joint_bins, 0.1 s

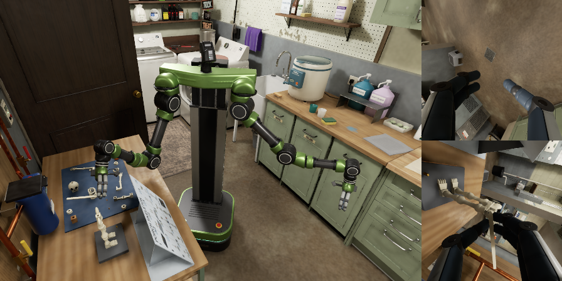R joints 30 23 116 17 -105 -59, 644 -381 230, 86 40 -32, 10 48 87, 1, tips 0 -11 144, 12 8 146, -12 7 146. L joints 76 45 54 0 -90 -103, 329 834 27, 61 -17 -78, -65 46 -61, 40, tips 0 29 146, 12 -28 147, -12 -28 147. Torso joints 501. Base. Camera 1349 225 1069, -82 -12 -55, -15 99 2

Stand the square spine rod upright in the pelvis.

130 129 127 152 129 158 0 128 128 128 128 128 128 128 128 128 128 128 128 128 128 128 81 128 128 128 128 128 128 128 128 128 128 128 128 128
